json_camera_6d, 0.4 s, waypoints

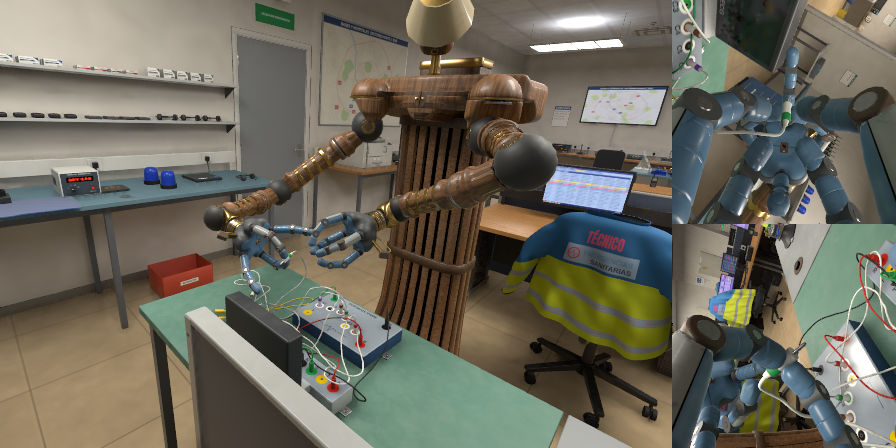R -133 96 944, 81 41 -42, 3 69 72, 4, tips 0 -11 163, 116 -1 177, -1 12 163, -115 0 177. L -48 76 960, -85 43 -29, 33 2 -94, 38, tips 0 28 179, 29 0 179, 0 -29 179, -28 0 179. Base. Camera 661, 5 -95 -30
{"right": {"position": [-0.133, 0.096, 0.944], "rotation": [-0.582, 0.600, -0.549, 0.026, 0.689, 0.724], "gripper": 0.004, "thumb": [0.000, -0.011, 0.163], "index": [0.116, -0.001, 0.177], "middle": [-0.001, 0.012, 0.163], "ring": [-0.115, 0.000, 0.177]}, "left": {"position": [-0.048, 0.076, 0.960], "rotation": [0.401, 0.901, 0.163, 0.335, 0.021, -0.942], "gripper": 0.038, "thumb": [0.000, 0.028, 0.179], "index": [0.029, 0.000, 0.179], "middle": [0.000, -0.029, 0.179], "ring": [-0.028, 0.000, 0.179]}, "base": [0.000, 0.000, 0.000]}

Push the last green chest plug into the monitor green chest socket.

{"right": {"position": [-0.133, 0.096, 0.944], "rotation": [-0.581, 0.600, -0.550, 0.026, 0.689, 0.724], "gripper": 0.000, "thumb": [-0.002, 0.004, 0.149], "index": [0.116, -0.001, 0.176], "middle": [0.008, -0.011, 0.142], "ring": [-0.116, 0.000, 0.177]}, "left": {"position": [-0.055, 0.070, 0.962], "rotation": [0.328, 0.942, 0.066, 0.296, -0.036, -0.955], "gripper": 0.038, "thumb": [0.000, 0.029, 0.179], "index": [0.029, 0.000, 0.179], "middle": [0.000, -0.029, 0.179], "ring": [-0.028, 0.000, 0.179]}, "base": [0.000, 0.000, 0.000]}
